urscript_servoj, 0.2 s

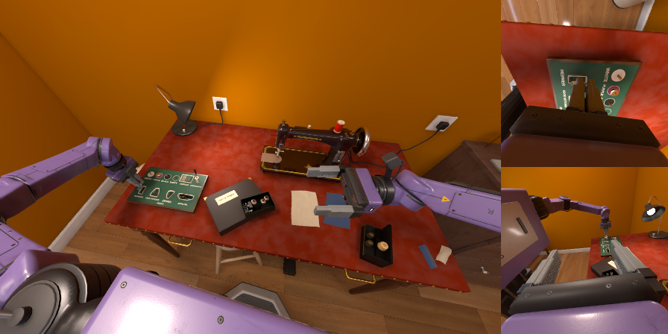R joints 137 54 26 121 49 -67 73, 382 -72 332, -21 97 -7, 98 21 1, 94. L joints 99 89 59 81 78 78 54, 418 594 60, 6 -9 -99, 100 -4 7, 9. Torso joints 734. Base. Camera 124 20 695, 61 16 -78, 26 -97 0
servoj([2.3988, 0.9364, 0.4571, 2.1115, 0.8502, -1.1772, 1.2750]) # right
rq_move(0) # right
servoj([1.7289, 1.5578, 1.0305, 1.4179, 1.3562, 1.3528, 0.9484]) # left
rq_move(231) # left
set_torso([0.734])
set_base([0.000, 0.000, 0.0000])

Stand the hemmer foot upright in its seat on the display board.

servoj([2.3976, 0.9356, 0.4578, 2.1102, 0.8507, -1.1785, 1.2756]) # right
servoj([1.6503, 1.4223, 0.9889, 1.1003, 1.7260, 1.5147, 0.7156]) # left
rq_move(255) # left
set_base([0.000, 0.000, 0.0001])
